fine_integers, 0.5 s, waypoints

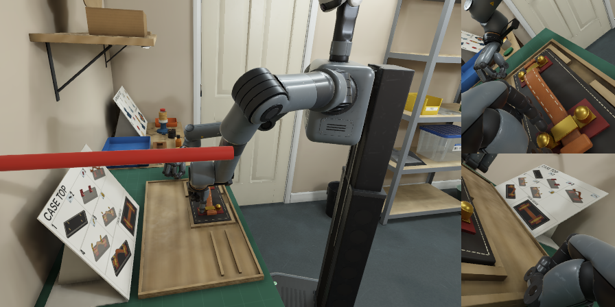R 652 -21 830, 13 40 -91, 29 86 42, 0, tips 35 62 81, 22 20 98, 6 44 75, -13 40 67. L 460 189 866, 1 -4 -100, -42 91 -4, 10, tips 17 -28 123, 25 -65 125, 6 -44 75, -13 -40 66. Base. Camera 218 1036 1440, 15 -91 -38, -98 -19 5
65151,-2062,83038,4889,29630,6529,0,3544,6172,8142,2168,2037,9845,560,4388,7532,-1306,3987,6711,46008,18908,86565,-6672,30663,-606,966,1656,-2804,12339,2512,-6475,12484,560,-4364,7496,-1312,-4034,6641,0,0,0

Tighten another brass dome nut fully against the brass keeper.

64959,-1859,82618,4905,29633,6525,224,2843,4401,8790,2669,7962,12213,560,4388,7523,-1296,3967,6768,46014,18904,86554,-10085,29584,-563,1026,1598,-2770,12340,2520,-6480,12528,560,-4333,7413,-1339,-4094,6575,5,5,-4
